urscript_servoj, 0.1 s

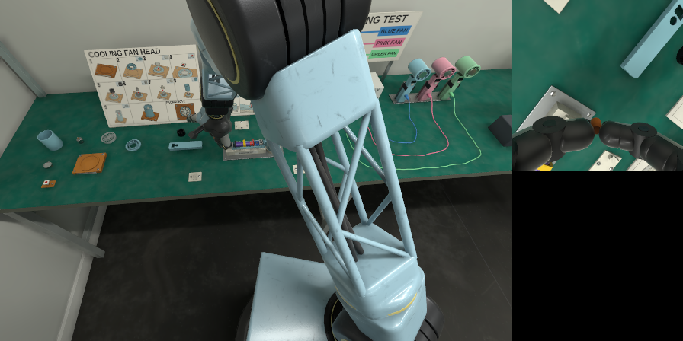R joints -58 32 -19 112 28 22 -35, 572 472 109, 23 22 -95, 57 76 31, 3, tips 0 -15 158, 30 111 167, 0 11 160, -30 111 168. Torso joints 457. Camera 9 217 796, 54 10 -83, 18 -98 0
servoj([-1.0119, 0.5510, -0.3377, 1.9469, 0.4940, 0.3811, -0.6048])
rq_move(249)
set_thumb([0.000, -0.015, 0.158])
set_index([0.030, 0.111, 0.167])
set_middle([0.000, 0.011, 0.160])
set_ring([-0.030, 0.111, 0.168])
set_torso([0.457])

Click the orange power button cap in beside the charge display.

servoj([-1.0192, 0.5618, -0.4231, 1.9326, 0.4875, 0.4825, -0.4796])
rq_move(255)
set_thumb([0.000, -0.012, 0.157])
set_middle([0.000, 0.007, 0.159])
set_ring([-0.030, 0.110, 0.168])
